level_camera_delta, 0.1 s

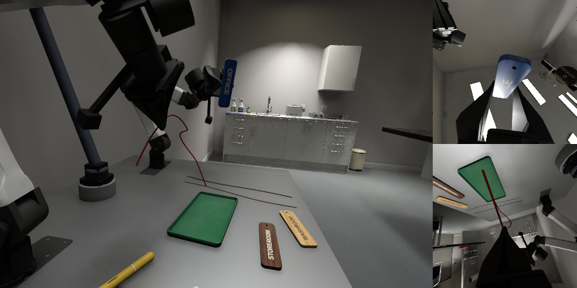R -105 60 419, 24 70 67, -92 -5 38, 0. L 29 -39 712, 40 -36 -84, 91 4 41, 39. Camera 317, 1 21 98, 100 -6 0

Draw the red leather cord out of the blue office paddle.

R481498522498490500499 L520516482507500505490
